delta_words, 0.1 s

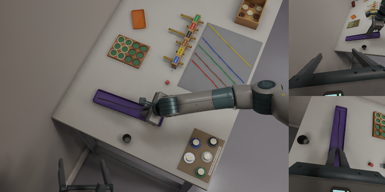R -46 1371 481, -39 89 24, 38 -8 92, 14. L -244 1110 205, -30 55 78, 91 41 6, 128. Base. Camera 1406, -3 93 37, 100 3 0

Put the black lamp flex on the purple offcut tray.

R right 6 up 43 near 4 L right 0 tipaway 0 B500500500
